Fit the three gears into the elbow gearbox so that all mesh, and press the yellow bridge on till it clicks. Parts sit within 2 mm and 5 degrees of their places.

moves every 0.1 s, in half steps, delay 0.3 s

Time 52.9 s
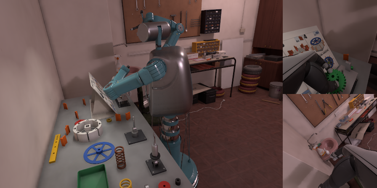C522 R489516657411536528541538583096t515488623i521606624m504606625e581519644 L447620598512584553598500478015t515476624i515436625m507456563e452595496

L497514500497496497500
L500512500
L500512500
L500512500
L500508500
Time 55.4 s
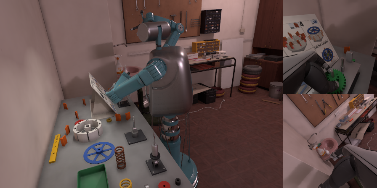C522 R489516657411536528541538583096t515488623i521606624m504606625e581519644 L446634598512584552598498480017t514477624i515434625m507456563e455601496

L495440486t500508500i500489500m500501504e480470491
L489416474501502501500t500506500i500490500m500501507e472458482
L484404460503504500500t501504500m500501507e470452465
L479402446501506499500m499500506
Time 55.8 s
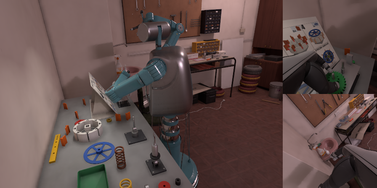C522 R489516657411536528541538583096t515488623i521606624m504606625e581519644 L446629598512584552598498480020t514479624i515431625m507456563e454600496

L472406433501506499500m499500504
L468414425501506499500
L463422420501504499500m500499502
L460428417501504499500
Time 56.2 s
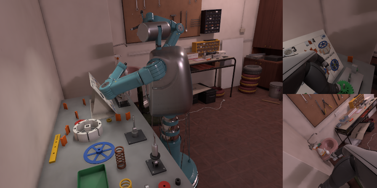C522 R489516657411536528541538583096t515488623i521606624m504606625e581519644 L443609588513584553597499477030t515484624i515422625m506457572e449591489

L457434414501504499500e497462415
L455438411501506499500
L450446407503506500500
L449452405
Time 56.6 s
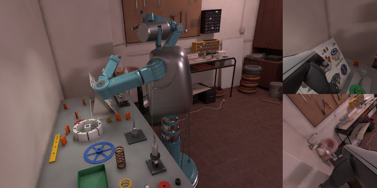C522 R489516657411536528541538583096t515488623i521606624m504606625e581519644 L435593572515583554597499474030t515484624i515422625m506456574e445583474

L445458404501504499500
L442464403501506499500
L438474402501506499500
L436482403501504499500
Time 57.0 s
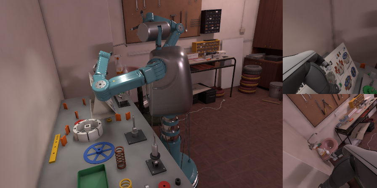C522 R489516657411536528541538583096t515488623i521606624m504606625e581519644 L425582552517582555596499471030t515484624i515422625m506456574e448578456

L432492405503504500500
L431504406503504500500
L429522407501504499500e522502465
L429536413500504500500
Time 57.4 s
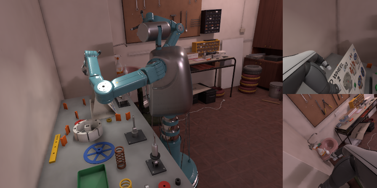C522 R489516657411536528541538583096t515488623i521606624m504606625e581519644 L412577532520581555595499468030t515484624i515422625m506456574e453575442

L432554422501504501500
L436568432503504500500
L441582440501504499500
L445590447500506500500
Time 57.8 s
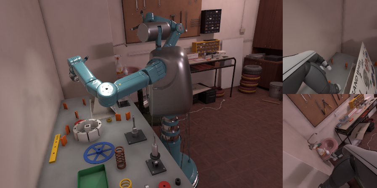C522 R489516657411536528541538583096t515488623i521606624m504606625e581519644 L397582513522580556593499464030t515484624i515422625m506456574e458576435

L453600456501506501500
L460606463501504501500
L467610471501504501500
L472610477500504500500
